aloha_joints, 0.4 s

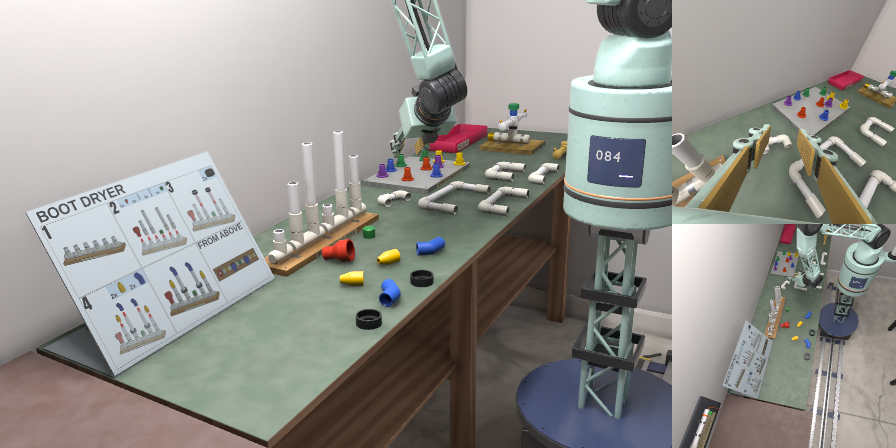R joints 48 58 140 74 -57 22, 154 -545 188, -57 -57 -59, -71 71 0, 54. Torso joints 345. Base. Camera 1804 311 650, -78 -53 -34, -54 84 -6
[0.836, 1.019, 2.440, 1.300, -0.993, 0.379, 0.31, 0.345, 0.000, 0.000, 0.000]

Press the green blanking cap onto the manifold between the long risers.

[0.790, 1.011, 2.466, 1.173, -0.971, 0.383, 0.32, 0.345, 0.000, 0.000, 0.000]
